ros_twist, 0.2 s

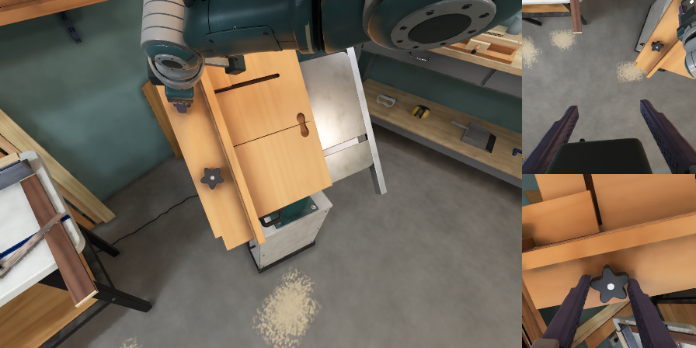R 533 -253 1224, 65 -27 -71, -51 54 -67, 48. L 349 -2 1491, 0 0 -100, 0 -100 0, 80. Camera 149 -57 1477, 40 -46 -79, -76 -66 0

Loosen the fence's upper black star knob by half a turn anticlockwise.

right_twist: {linear: {x: -0.003, y: 0.005, z: 0.003}, angular: {x: -0.65, y: 0.27, z: 0.73}}
right_gripper: {position: 0.035}
left_twist: {linear: {x: 0.000, y: 0.000, z: 0.000}, angular: {x: 0.00, y: 0.00, z: 0.00}}
left_gripper: {position: 0.080}
